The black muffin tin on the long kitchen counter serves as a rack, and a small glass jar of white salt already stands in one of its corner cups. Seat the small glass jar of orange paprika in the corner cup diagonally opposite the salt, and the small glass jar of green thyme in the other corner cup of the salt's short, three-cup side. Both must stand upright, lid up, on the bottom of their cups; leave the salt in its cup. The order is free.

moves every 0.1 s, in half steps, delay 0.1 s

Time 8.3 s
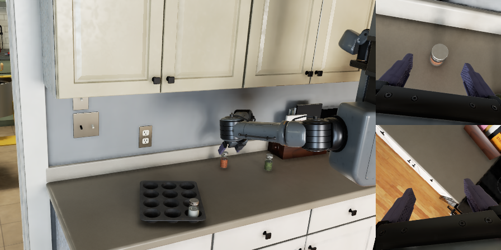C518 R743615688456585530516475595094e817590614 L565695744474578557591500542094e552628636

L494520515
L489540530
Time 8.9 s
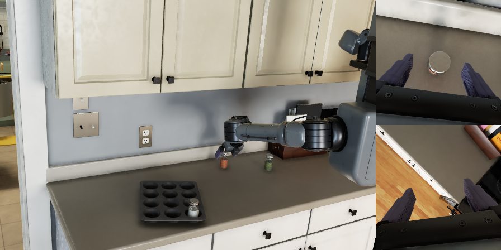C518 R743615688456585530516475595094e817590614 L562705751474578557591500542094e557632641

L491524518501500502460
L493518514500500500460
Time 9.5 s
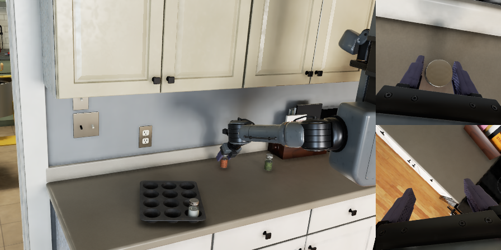C518 R743615688456585530516475595094e817590614 L560710755473578557591500542053e562634645

hold
hold
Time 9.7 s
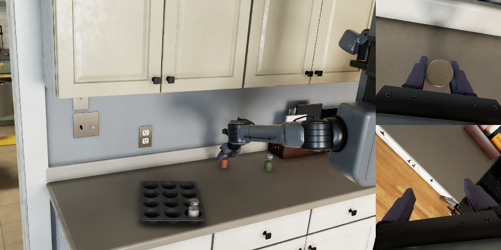C518 R743615688456585530516475595094e817590614 L560710755473578557591500542043e562634645

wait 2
L492480491
L480462480
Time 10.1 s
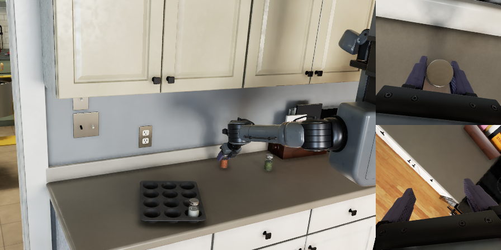C518 R743615688456585530516475595094e817590614 L560710755473578557591500542043e562634645

L462454467500496500500
L451456455500494500500e455470459
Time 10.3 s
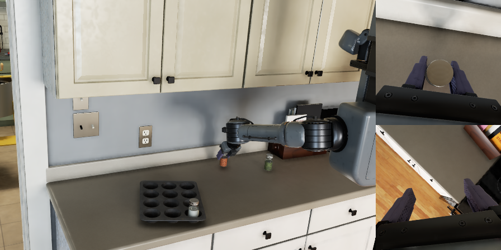C518 R743615688456585530516475595094e817590614 L559707753473578557591500542043e559633642

L441460443500492500500
L432466435500488500500
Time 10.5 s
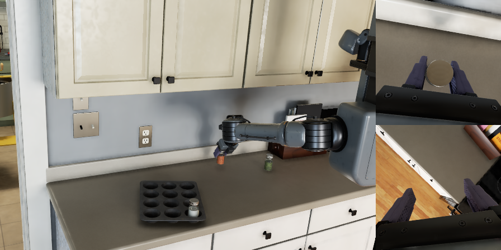C518 R743615688456585530516475595094e817590614 L553702748472578556590500544043e554630638

L428474430500486500500
L428476430500486500500
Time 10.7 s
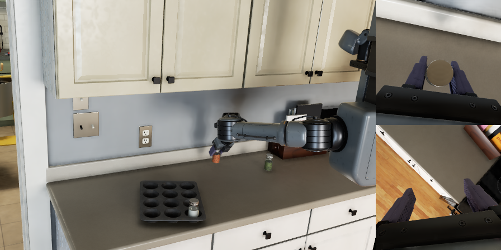C518 R743615688456585530516475595094e817590614 L546698741469578555588500548043e548627631

L425480430500486500500
L424484428500486500500
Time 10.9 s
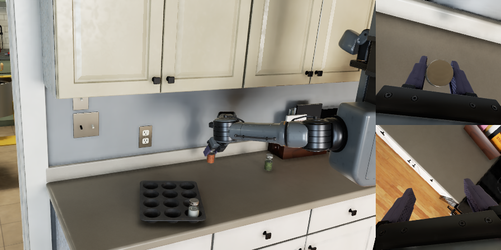C518 R743615688456585530516475596094e817590614 L538695733467578554585500553043e544626624

L425486427500486500500
L426488429500486500500
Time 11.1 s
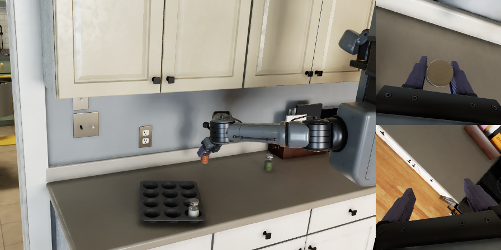C518 R743615688456585530516475595094e817590614 L529694725464578552582500557043e540624616

L426492429500486500500
L425494427500486500500
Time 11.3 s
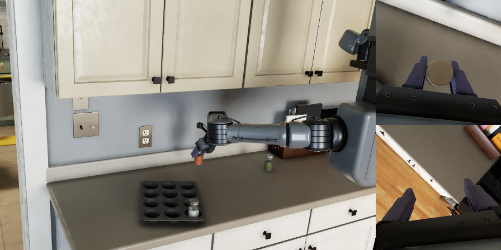C518 R743615688456585530516475595094e817590614 L521692717461577550579500562043e537623609

L425496427500484500500
L425496427500484500500
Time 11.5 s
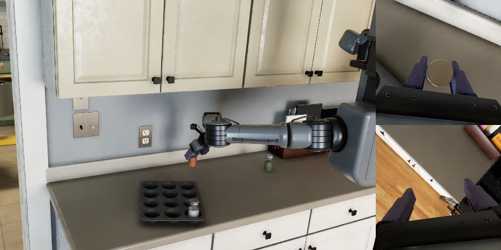C518 R743615688456585530516475595094e817590614 L513692709458578548575500566043e536622602

L426496429500486500500
L425498427500486500500
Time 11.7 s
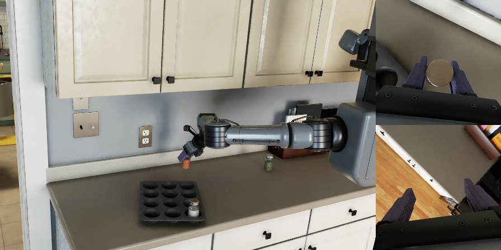C518 R743615688456585530516475595094e817590614 L505691701456578545571500570043e534621596

L425502427500486500500
L426504429500488500500
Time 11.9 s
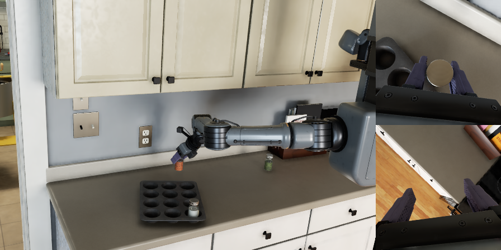C518 R743615688456585530516475595094e817590614 L497691693453578543567500574043e534620590

L429506432500488500500
L434510435498490501500
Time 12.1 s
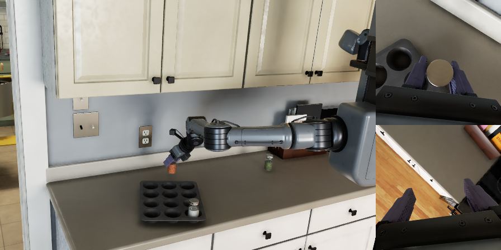C518 R743615688456585530516475595094e817590614 L489692685452578540564500577043e534619585

L445512444500492500500
L454514452500494500500
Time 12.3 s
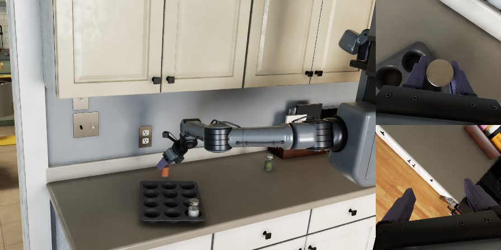C518 R743615688456585530516475595094e817590614 L481693678450578538561500580043e534619581

L461516463
L471516472
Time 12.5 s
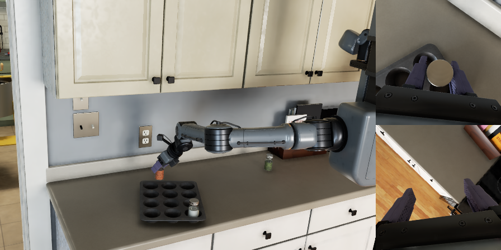C518 R743615688456585530516475595094e817590614 L476695672449578537559500581043e534618578

L483510483
hold
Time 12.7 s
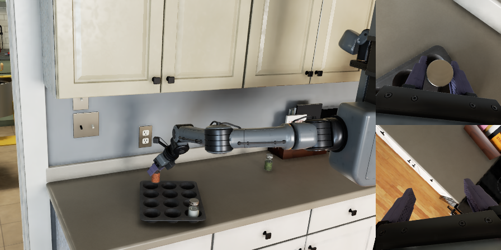C518 R743615688456585530516475595094e817590614 L472697669449578537558500581043e534619577

hold
hold
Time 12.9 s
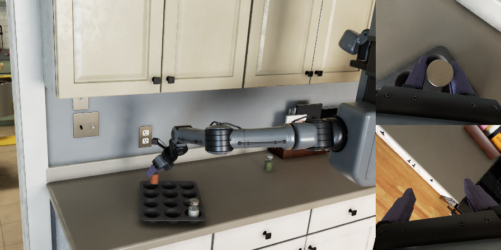C518 R743615688456585530516475595094e817590614 L472697668449578537558500581043e534619576

hold
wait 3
L485510510
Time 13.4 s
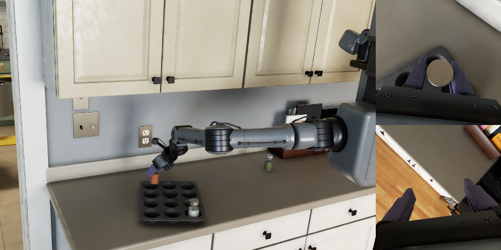C518 R743615688456585530516475595094e817590614 L472697668449578537558500581043e534619577

L474522519
L480532517e499510533
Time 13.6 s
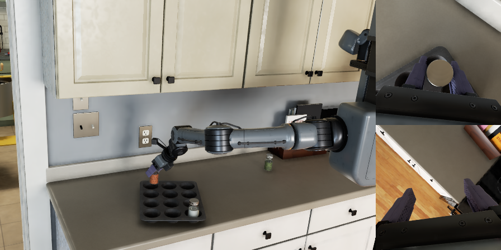C518 R743615688456585530516475596094e817590614 L470698669449578537558500581043e534619578

L490538506
L494536502
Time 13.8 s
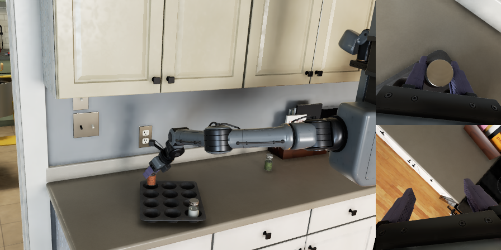C518 R743615688456585530516475595094e817590614 L468701671449578537558500581043e534621582

L497532500
L500522500
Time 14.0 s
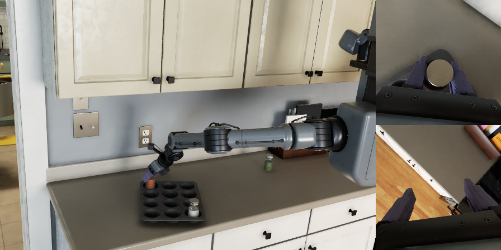C518 R743615688456585530516475595094e817590614 L467706671449578537558500581043e534622584

L500514500
hold
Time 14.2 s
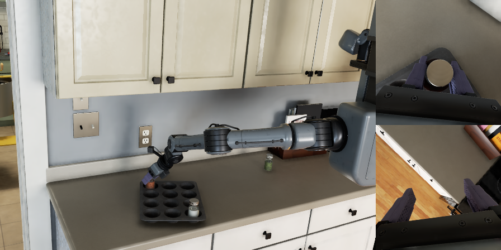C518 R743615688456585530516475595094e817590614 L467708672449578537558500581043e534623585

L500502500
hold
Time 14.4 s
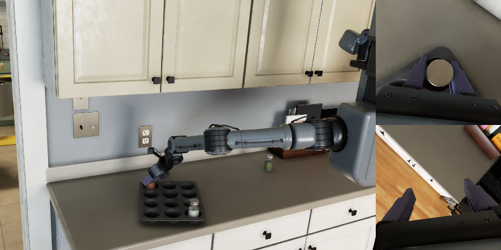C518 R743615688456585530516475595094e817590614 L467709672449578537558500581043e534623585

hold
L500500500500500500510
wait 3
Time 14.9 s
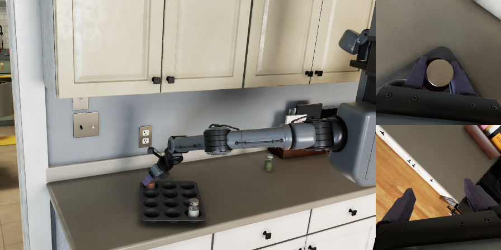C518 R743615688456585530516475595094e817590614 L467709672449578537558500581043e534623585

hold
hold
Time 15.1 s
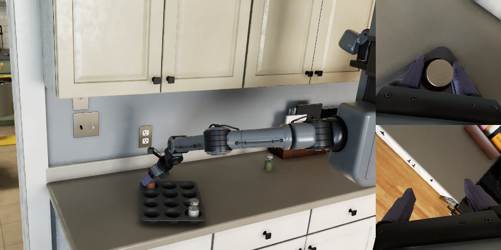C518 R743615688456585530516475595094e817590614 L467709672449578537558500581053e534623585

L508488494500500500540
L521466485
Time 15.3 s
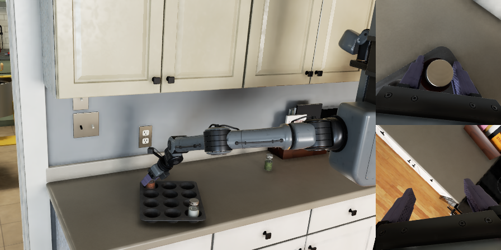C518 R743615688456585530516475595094e817590614 L467709672449578537558500581053e534623585

L533448474
L539438469
